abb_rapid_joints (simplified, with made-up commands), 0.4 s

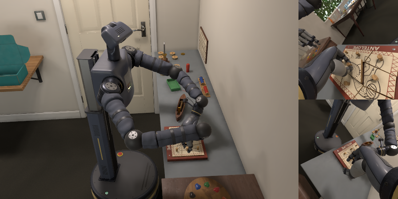R joints 68 55 -59 74 111 -109 -103, 490 -352 943, 0 0 -100, -59 81 0, 14, tips 15 27 124, 15 67 125, 6 43 74, -10 40 66, -21 39 59. L joints 71 2 -86 60 117 -65 -76, 474 -148 844, -8 -15 -99, 52 83 -17, 1, tips 15 -35 124, 16 -57 125, 6 -45 62, -10 -43 56, -22 -42 51. Torso joints 667. Base. Camera 527 -1388 1976, -17 80 -57, 98 17 -5
T_ROB_R: MoveAbsJ [67.8,55.2,-59.4,74.3,111.0,-109.3,-102.7], v10, fine, tool0;
T_ROB_R: g_MoveTo 13.6;
T_ROB_R: Set_thumb [15.1,26.7,124.0];
T_ROB_R: Set_index [15.0,67.4,125.4];
T_ROB_R: Set_middle [6.4,43.2,73.8];
T_ROB_R: Set_ring [-9.7,40.1,65.8];
T_ROB_R: Set_little [-21.4,39.4,59.2];
T_ROB_L: MoveAbsJ [70.8,1.7,-86.1,60.4,116.9,-65.4,-76.2], v10, fine, tool0;
T_ROB_L: g_MoveTo 0.9;
T_ROB_L: Set_thumb [15.3,-35.4,124.0];
T_ROB_L: Set_index [15.9,-57.2,125.0];
T_ROB_L: Set_middle [6.2,-45.5,62.4];
T_ROB_L: Set_ring [-10.2,-43.0,56.0];
T_ROB_L: Set_little [-21.9,-41.8,50.9];
Set_torso [666.8];
Set_base [0.0,0.0,0.0];

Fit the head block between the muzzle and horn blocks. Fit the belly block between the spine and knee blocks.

T_ROB_R: MoveAbsJ [67.8,55.3,-59.4,74.2,111.1,-109.3,-102.9], v10, fine, tool0;
T_ROB_R: g_MoveTo 13.3;
T_ROB_R: Set_thumb [15.2,26.5,124.0];
T_ROB_R: Set_index [14.9,66.5,125.4];
T_ROB_R: Set_middle [6.3,43.2,73.7];
T_ROB_R: Set_ring [-9.7,40.3,65.5];
T_ROB_R: Set_little [-20.9,39.5,59.3];
T_ROB_L: MoveAbsJ [72.6,-0.3,-88.8,59.2,113.8,-66.3,-72.8], v30, fine, tool0;
T_ROB_L: g_MoveTo 0.0;
T_ROB_L: Set_thumb [16.7,-46.3,120.4];
T_ROB_L: Set_index [17.4,-46.8,121.2];
T_ROB_L: Set_middle [6.2,-45.4,62.2];
T_ROB_L: Set_ring [-10.6,-42.5,55.7];
T_ROB_L: Set_little [-21.5,-41.8,50.7];
